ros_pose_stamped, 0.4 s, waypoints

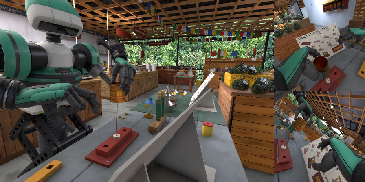R 461 -241 196, 37 45 -81, 52 62 59, 56, tips 15 12 124, 24 82 125, 6 83 125, -10 40 66, -21 39 60. L 438 -33 246, -2 -44 -90, -93 34 -14, 52, tips 16 -11 125, 24 -78 125, 6 -77 125, -10 -43 56, -22 -42 51. Base. Camera 730 -495 336, -41 89 -19, 91 42 1
right_pose: {position: {x: 0.4606, y: -0.2405, z: 0.1964}, orientation: {x: 0.326, y: 0.894, z: 0.291, w: 0.102}}
right_gripper: {position: 0.0560}
right_thumb: {thumb_x: 0.0151, thumb_y: 0.0115, thumb_z: 0.1242}
right_index: {index_x: 0.0237, index_y: 0.0824, index_z: 0.1254}
right_middle: {middle_x: 0.0060, middle_y: 0.0826, middle_z: 0.1251}
right_ring: {ring_x: -0.0097, ring_y: 0.0404, ring_z: 0.0662}
right_little: {little_x: -0.0214, little_y: 0.0392, little_z: 0.0596}
left_pose: {position: {x: 0.4385, y: -0.0329, z: 0.2464}, orientation: {x: 0.546, y: -0.807, z: 0.179, w: 0.135}}
left_gripper: {position: 0.0520}
left_thumb: {thumb_x: 0.0159, thumb_y: -0.0106, thumb_z: 0.1246}
left_index: {index_x: 0.0235, index_y: -0.0778, index_z: 0.1255}
left_middle: {middle_x: 0.0058, middle_y: -0.0775, middle_z: 0.1255}
left_ring: {ring_x: -0.0102, ring_y: -0.0428, ring_z: 0.0556}
left_little: {little_x: -0.0220, little_y: -0.0420, little_z: 0.0508}
base: {forward: 0.0000, left: 0.0000, turn_left: 0.000}

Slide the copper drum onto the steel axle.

right_pose: {position: {x: 0.4605, y: -0.2405, z: 0.1965}, orientation: {x: 0.325, y: 0.894, z: 0.291, w: 0.102}}
right_gripper: {position: 0.0565}
right_thumb: {thumb_x: 0.0152, thumb_y: 0.0107, thumb_z: 0.1242}
right_index: {index_x: 0.0237, index_y: 0.0828, index_z: 0.1254}
right_middle: {middle_x: 0.0060, middle_y: 0.0828, middle_z: 0.1251}
right_ring: {ring_x: -0.0097, ring_y: 0.0405, ring_z: 0.0663}
right_little: {little_x: -0.0212, little_y: 0.0392, little_z: 0.0601}
left_pose: {position: {x: 0.4307, y: -0.0372, z: 0.1693}, orientation: {x: 0.547, y: -0.808, z: 0.176, w: 0.133}}
left_gripper: {position: 0.0373}
left_thumb: {thumb_x: 0.0167, thumb_y: -0.0266, thumb_z: 0.1230}
left_index: {index_x: 0.0227, index_y: -0.0704, index_z: 0.1245}
left_middle: {middle_x: 0.0065, middle_y: -0.0701, middle_z: 0.1235}
left_ring: {ring_x: -0.0106, ring_y: -0.0423, ring_z: 0.0561}
left_little: {little_x: -0.0216, little_y: -0.0420, little_z: 0.0509}
base: {forward: 0.0000, left: -0.0002, turn_left: 0.000}
